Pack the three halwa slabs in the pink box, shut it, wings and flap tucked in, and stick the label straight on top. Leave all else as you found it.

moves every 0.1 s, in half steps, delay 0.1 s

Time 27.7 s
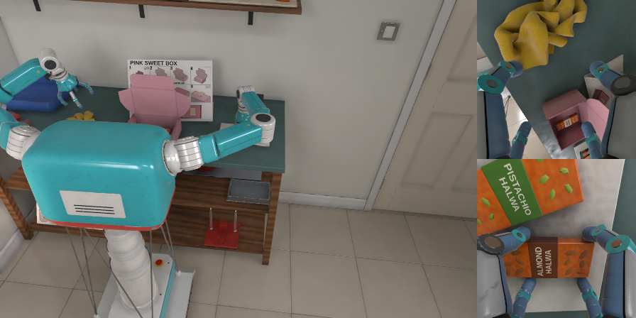C540 R514742590500600500419500441084t500451623i548500623m500548623r452500623e528686519 L331697581517594529457480588103t500558623i559500623m500441623r441500623e266678532

hold
Rt500509500i491500500m500491500r509500500
Rt500513500i488500500m500488500r513500500
Rt500512500i488500500m500488500
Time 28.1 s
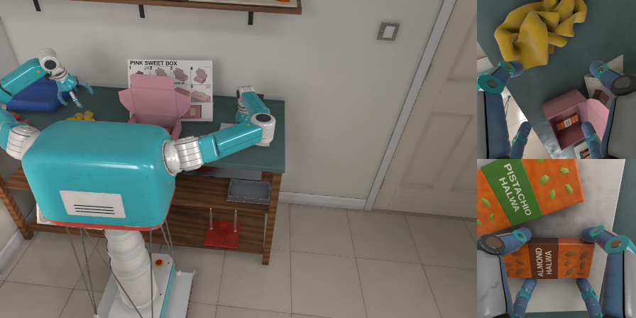C540 R514742590500600500419500441073t500457623i543500623m500543623r457500623e528686519 L331697581517594529457480588103t500558623i559500623m500441623r441500623e266678532

Rt500501500i498500500m500499500r501500500
R499478497t500511498i484500497m500483497r517500497
R499448497t500522494i468500490m500468490r532500490
R490422497503500497500t500530489i458500482m500458482r542500482e503460497
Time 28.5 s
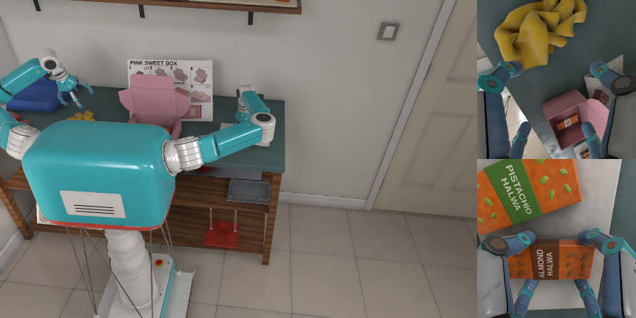C540 R514738589500600500419500441069t500459623i541500623m500541623r459500623e528684519 L331697581517594529457480588103t500558623i559500623m500441623r441500623e266678532

R477410493510500495500r541500483
R459410485516500495500m500460483r540500483
R440420477521500494500t500528490
R420440473520500496500
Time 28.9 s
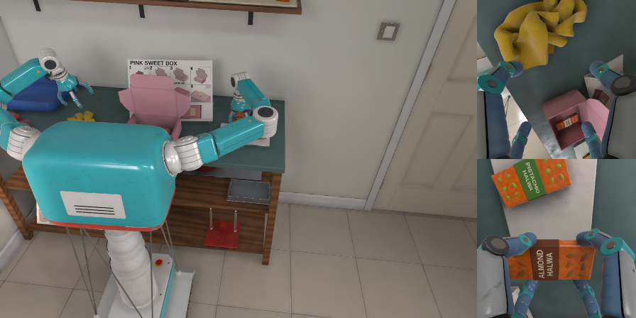C540 R506721587504599511419510442067t500460622i540500623m500540623r460500623e531676516 L331696581517594529457480588103t500558623i559500623m500441623r441500623e266679532

R406462471515498500500
R400476471511498504500
R398482470511498504500
R398484470511498504500
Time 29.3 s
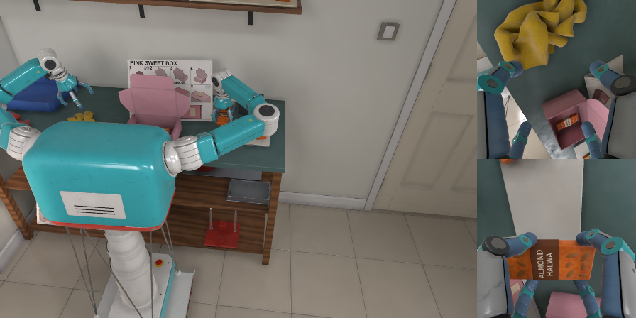C540 R485715581503598521420515442067t500460622i540500623m500540623r460500623e530674517 L331697581517594529457480588103t500558623i559500623m500441623r441500623e266679532

R398484472510496503500
R398486479507496504500
R394490484505498504500e456498555
R393492488
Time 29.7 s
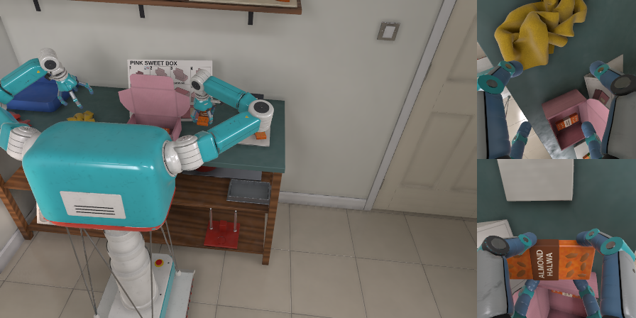C540 R463713577500596527421516441067t500460622i540500623m500540623r460500623e522674526 L331696581517594529457480588103t500558623i559500623m500441623r441500623e266679532

R395492493500498500500
R396496499
R394498505496498499500
R395500507494498498500
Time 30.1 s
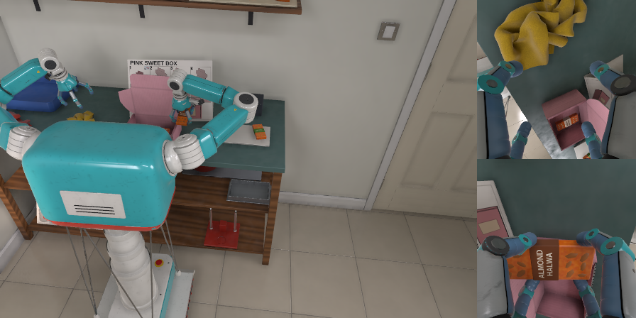C540 R440713577500597526421516440067t500460622i540500623m500540623r460500623e506675540 L331697581517594529457480588103t500558623i559500623m500441623r441500623e266679532

R395500509494498498500
R396500512494498498500
R394502511494498498500
R394502511494498498500
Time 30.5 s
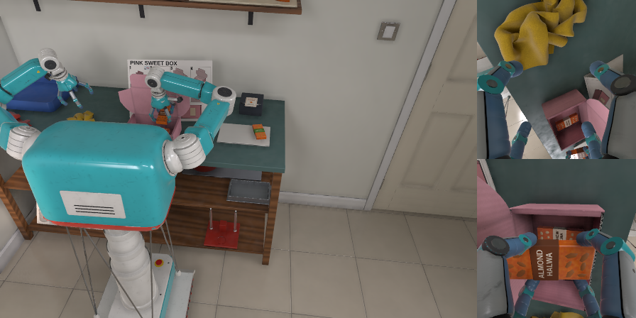C540 R417714579501598521422514438067t500460622i540500623m500540623r460500623e484675550 L331697581517594529457480588103t500558623i559500623m500441623r441500623e266679532

R396500512494498498500
R420498507496498499500
R460498500
hold
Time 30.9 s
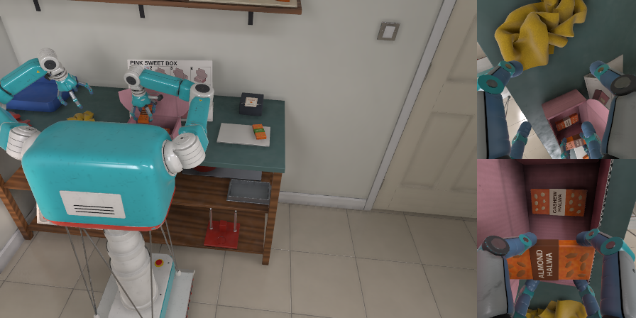C540 R401715581502598517423513437067t500460622i540500623m500540623r460500623e467674552 L330696581517594529457480588103t500558623i559500623m500441623r441500623e266679532

hold
hold
R495524509487500502500
R493554517474500502500
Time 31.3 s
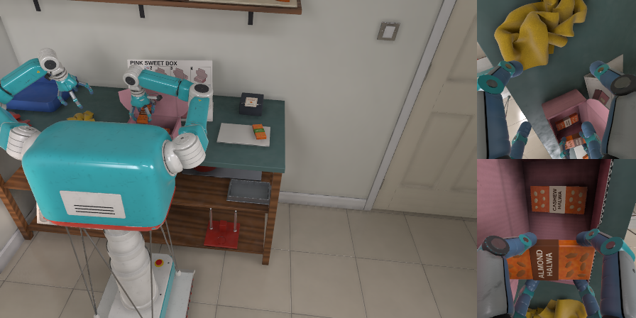C540 R401717582501599514423510437067t500460622i540500623m500540623r460500623e466676553 L331696581517594529457480588103t500558623i559500623m500441623r441500623e266679532

R493572515474500502500
R495574509483500501500e485540500
R497576503e494538498
R500572500
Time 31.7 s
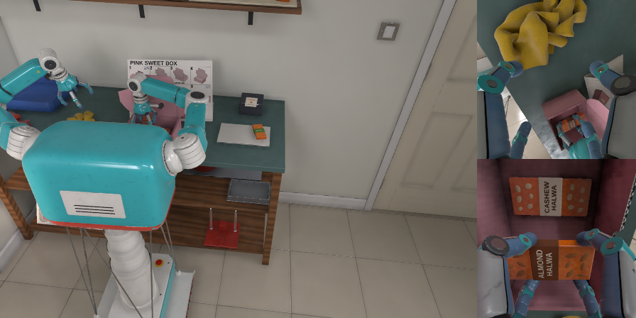C540 R399734584500600500423500436067t500460622i540500623m500540623r460500623e463685553 L331696581517594529457480588103t500558623i559500623m500441623r441500623e266679532

R501558498
R501538498
R507516498
R516502497
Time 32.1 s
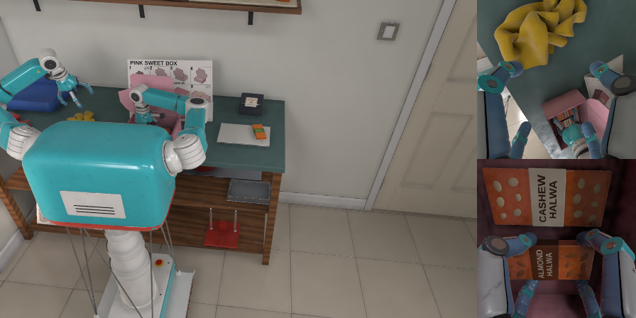C540 R400744584500600500423500436067t500460622i540500623m500540623r460500623e463690552 L330696581517594529457480588103t500558623i559500623m500441623r441500623e266679532

R524498497
R524498497
R516498497
hold
